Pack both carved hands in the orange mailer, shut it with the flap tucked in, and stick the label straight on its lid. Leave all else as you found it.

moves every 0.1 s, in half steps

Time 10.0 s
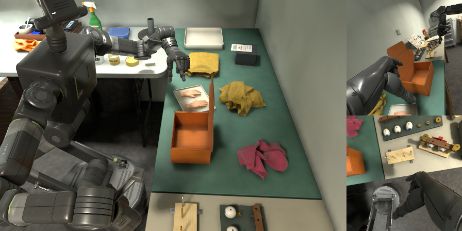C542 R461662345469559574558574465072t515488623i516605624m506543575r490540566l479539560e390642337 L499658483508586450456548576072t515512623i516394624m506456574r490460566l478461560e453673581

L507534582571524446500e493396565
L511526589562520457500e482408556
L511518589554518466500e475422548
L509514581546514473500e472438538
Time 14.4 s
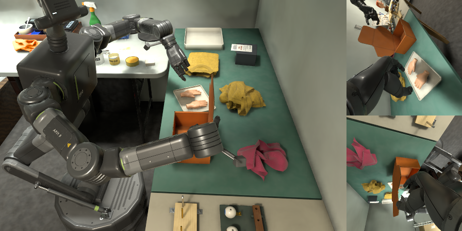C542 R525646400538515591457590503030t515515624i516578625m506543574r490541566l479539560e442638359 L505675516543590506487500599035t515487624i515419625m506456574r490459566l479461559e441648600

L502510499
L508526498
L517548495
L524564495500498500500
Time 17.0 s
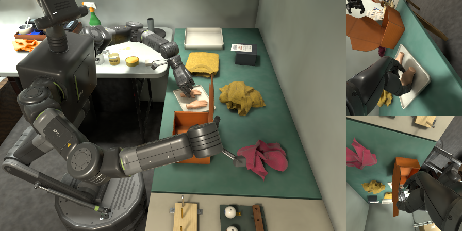C542 R525646400538515591457590503030t515515624i516578625m506543574r490541566l479539560e442638359 L512701515543590506486500599025t515481625i515425625m506456570r490460562l479461556e442657597

L497468499m500500497r500500497l500500498
L497442490500504500500m500500497l500500498
L492422480500508500500m500500497r500500497l500499498e523478493
Re500494500 L488408462500514500500
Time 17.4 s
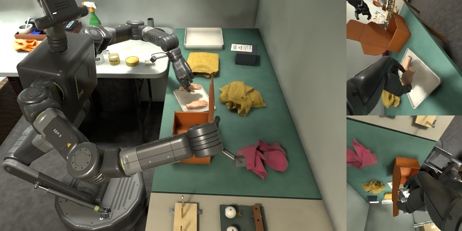C542 R525646400538515591457590503030t515515624i516578625m506543574r490541566l479539560e442638359 L511688512543590504490500599025t515481624i515426625m506456566r491460559l479460553e444655596

L485402444500518500500m500500497r499499498l500499498
L484416423500520500500
L489438405500520500500
L493458391500518500500m500499499r500499499l500499499
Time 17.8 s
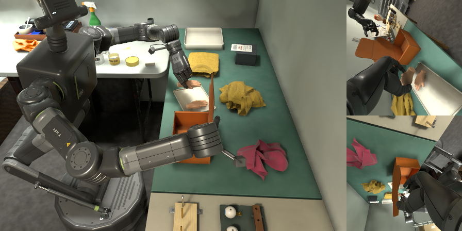C542 R525646400538515591457590503030t515515624i516578625m506543574r490541566l479539560e442637359 L509673495543590498504500600025t515481624i515426625m506456563r490459557l478459552e457653587

L497472384500516500500
L496480382500516500500
L496484382499516498500r500499499
L495488384499514498500
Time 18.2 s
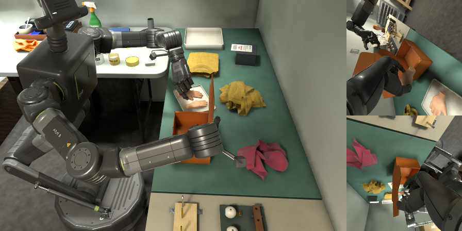C542 R525646400538515591457590503030t515515624i516578625m506543574r490541566l479539560e442637359 L508669470543590494516500599025t515481624i515426625m506455563r490458556l478458551e472654567

L496494386499512498500
L497500390500508500500
L496504392498506501500e530494407
L496508394497506499500e521494407
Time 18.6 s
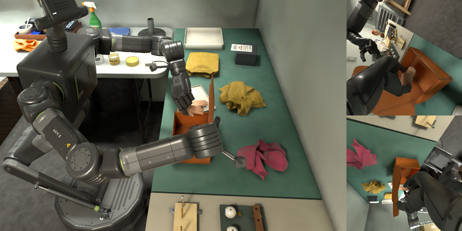C542 R525646400538515591457590503030t515515624i516578625m506543574r490541566l479539560e442637359 L508670446542590491521499598025t515481624i515426625m506455563r490458556l478458551e480653546

L496510394499506498500e514496405
L496506413499504498500e508496420
L497504438
L500502466497502499500
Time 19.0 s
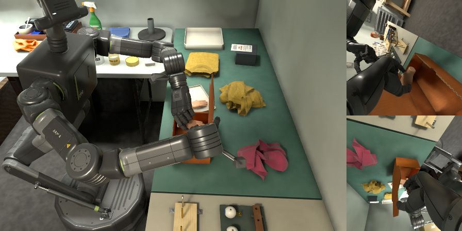C542 R525646399538514591457590503030t515515624i516578625m506543574r490541566l479539560e442637359 L508672429542590491524499597025t515481624i515426625m506455563r490458556l478458551e482652530

L500500485
L499498498
hold
hold
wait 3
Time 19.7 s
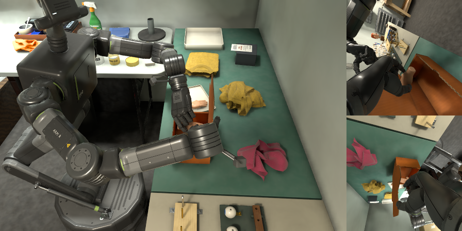C542 R525646400538515591457590503030t515515624i516578625m506543574r490541566l479539560e442637359 L508672428543590490524500597025t515481624i515426625m506455563r490458556l478458551e482652528

L497498505
hold
hold
hold
L501520502
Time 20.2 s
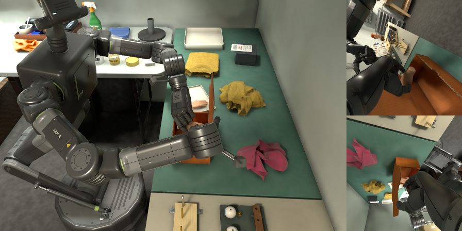C542 R525646400538515591457590503030t515515624i516578625m506543574r490541566l479539560e442637359 L508672428543590489524500597025t515481624i515426625m506455563r490458556l478458551e482652528

L505544503
L507568502
L507578502
L505582503
